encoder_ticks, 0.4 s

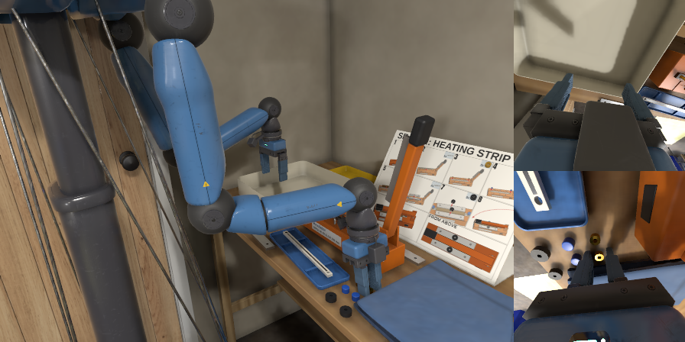R joints 21 -4 98 -9 -90 72, 383 -372 794, -1 -17 -99, 100 -6 0, 26. L joints -12 10 103 0 -113 12, 478 134 913, 0 0 -100, 0 -100 0, 94. Torso joints 733. Base. Camera -167 -843 1347, 48 81 -34, 84 -53 -8
2290,1997,3161,1941,1019,2866,26,1916,2162,3219,2048,763,2180,94,733,0,0,2048

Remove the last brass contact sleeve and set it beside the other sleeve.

2289,1996,3174,1941,1008,2864,26,1916,2162,3219,2048,762,2180,94,733,0,0,2048
